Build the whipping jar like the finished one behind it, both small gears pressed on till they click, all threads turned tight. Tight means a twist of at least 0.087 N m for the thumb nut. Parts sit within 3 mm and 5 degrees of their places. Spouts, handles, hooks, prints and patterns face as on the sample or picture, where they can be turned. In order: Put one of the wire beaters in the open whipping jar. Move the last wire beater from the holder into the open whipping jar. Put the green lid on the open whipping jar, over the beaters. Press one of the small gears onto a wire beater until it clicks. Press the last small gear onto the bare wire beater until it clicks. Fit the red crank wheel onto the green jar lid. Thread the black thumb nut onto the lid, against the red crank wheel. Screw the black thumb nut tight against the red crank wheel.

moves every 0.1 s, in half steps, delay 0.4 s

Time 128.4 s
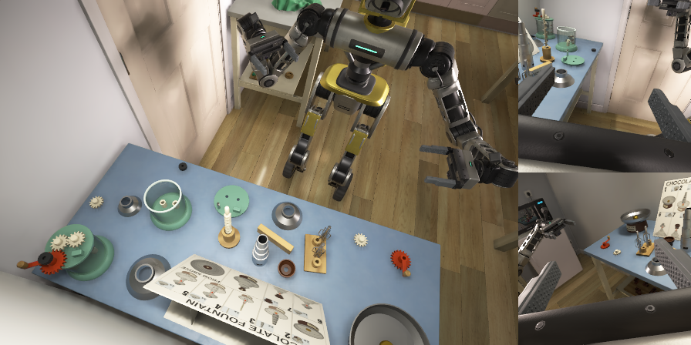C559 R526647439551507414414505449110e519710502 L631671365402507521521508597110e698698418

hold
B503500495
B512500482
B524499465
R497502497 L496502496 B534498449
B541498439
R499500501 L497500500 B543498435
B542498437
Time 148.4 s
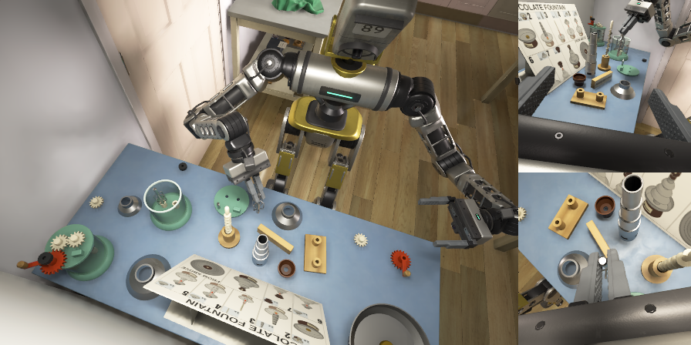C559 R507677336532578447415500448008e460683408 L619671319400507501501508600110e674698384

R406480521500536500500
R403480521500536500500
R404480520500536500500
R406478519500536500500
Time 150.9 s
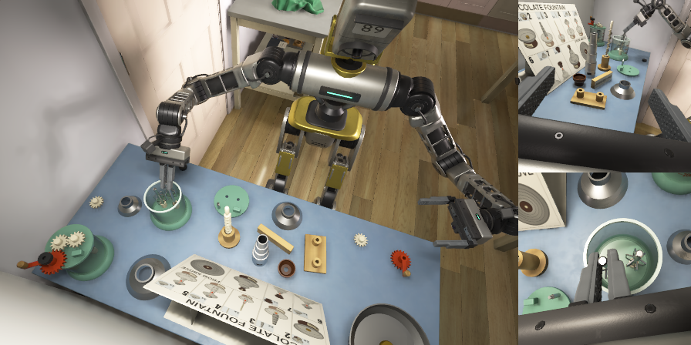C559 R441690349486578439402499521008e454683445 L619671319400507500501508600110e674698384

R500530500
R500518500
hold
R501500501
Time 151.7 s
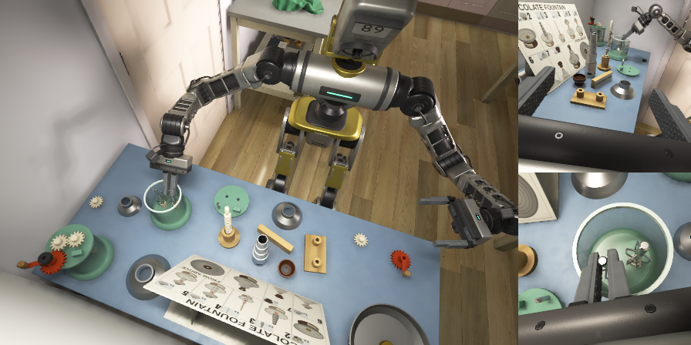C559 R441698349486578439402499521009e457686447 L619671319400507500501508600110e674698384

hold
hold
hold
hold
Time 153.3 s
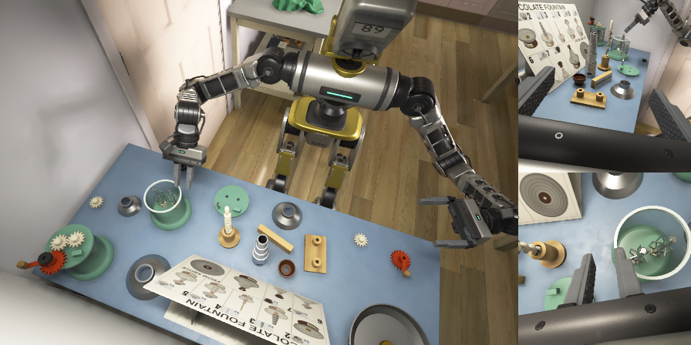C559 R459687349486582444403499523052e453682438 L619672319400507500501508600110e674698384

R579562497507502498500e529534469
R565548495504502498500e516518474
R547534494504502498500e511510477
R525518496e505504486
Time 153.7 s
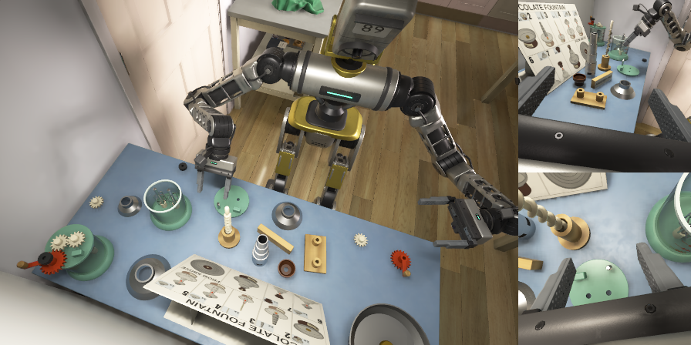C559 R479700348486585448403500526072e459690431 L619671319400507500501508600110e674698384

R510506498e497496497
Re493494502
hold
hold
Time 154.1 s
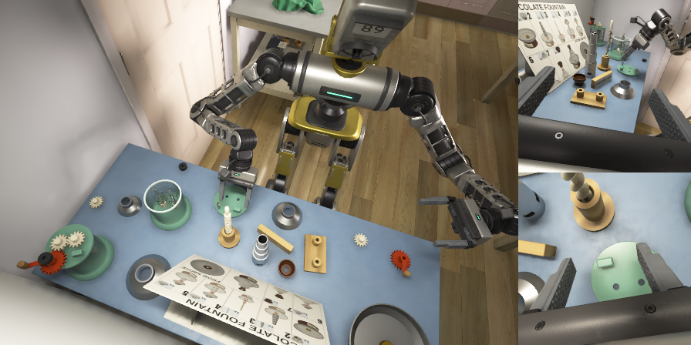C559 R492709347486587452404500527072e462693426 L619671319400507500501508600110e674698384

R500500500
R500504500500500500477
R497528500
R497550500
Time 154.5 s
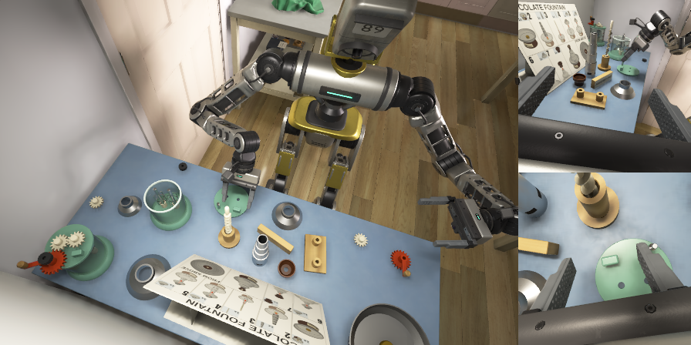C559 R492709347486587452404500527072e461692426 L619671319400507500501508600110e674698384

R497558500
R497554500499498499500
R499540501
R500522500500500500500
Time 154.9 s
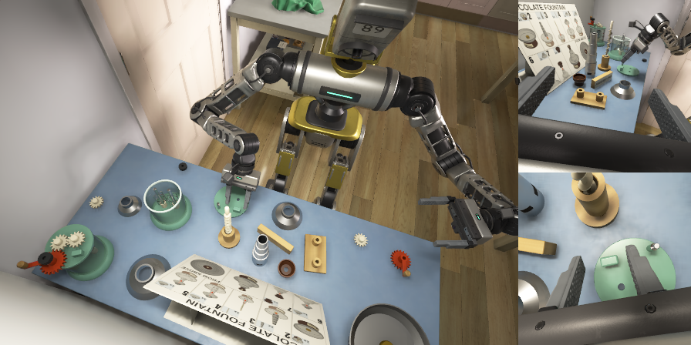C559 R492715347486587452404500527049e461693429 L619671319400507500501508600110e674698384

R500510500
hold
hold
hold
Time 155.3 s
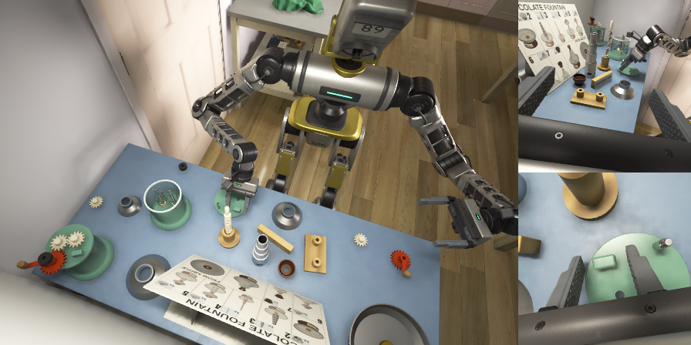C559 R492724347487587452404500527049e462695433 L619671319400507500501508600110e674698384

R500500500500500500460
R500500500500500500460
R500500500500500500460
hold
hold
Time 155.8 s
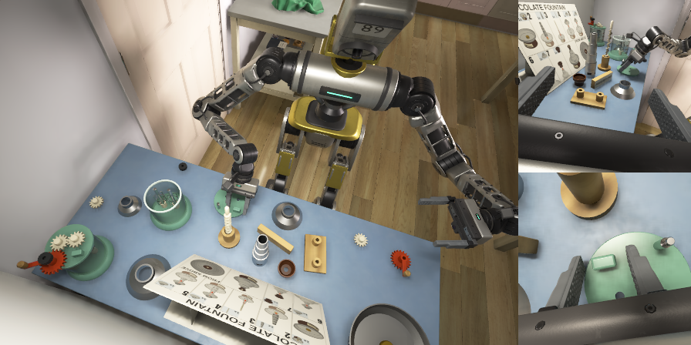C559 R492724347487587452404500527049e462695433 L619671319400507500501508600110e674698384

hold
R500474500500498500500
R497446497
R484422491500494500500
R471410487500490500500
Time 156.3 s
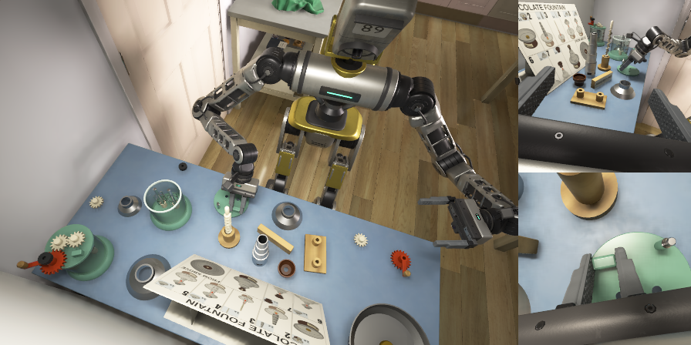C559 R492724347487586452404500527025e462695433 L619671319400507500501508600110e674698384

R457406482500488500500
R448410479500488500500
R446410479500488500500
R443412482500488500500
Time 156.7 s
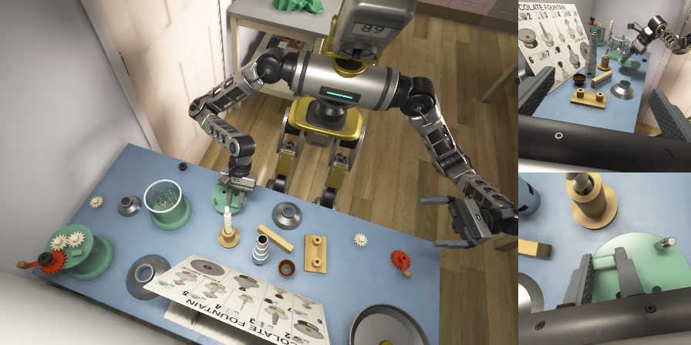C559 R489712346489586451403501523025e460692430 L619671319400507500501508600110e674698384

R437420485499488501500
R435432488499488501500
R440460491500490500500
R450488495500494500500e496492504
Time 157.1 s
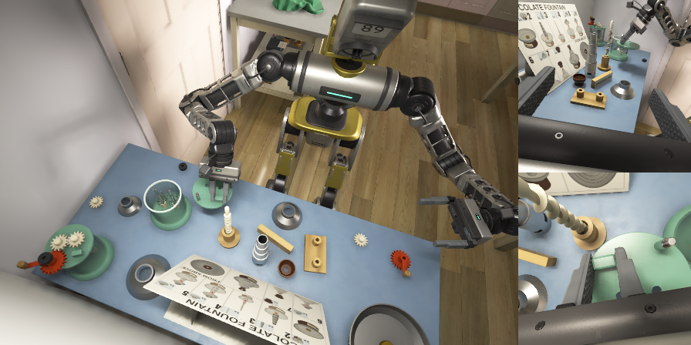C559 R477689341494587450401501513025e453680424 L619671319400507500501508600110e674698384

R470502497
R489502498
hold
hold
